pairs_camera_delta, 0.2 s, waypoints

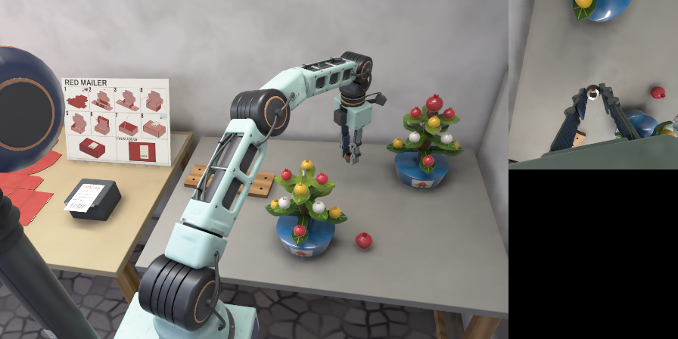R 283 -46 1177, 11 75 65, 46 54 -70, 30. Base. Camera 890, -10 -76 -64

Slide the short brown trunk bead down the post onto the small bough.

position x=-22 y=-18 z=-45 rotation rx=-0.3 ry=+0.0 rz=+0.2 grip=-9 | base forward=+0 left=+0 turn_left=+0.0
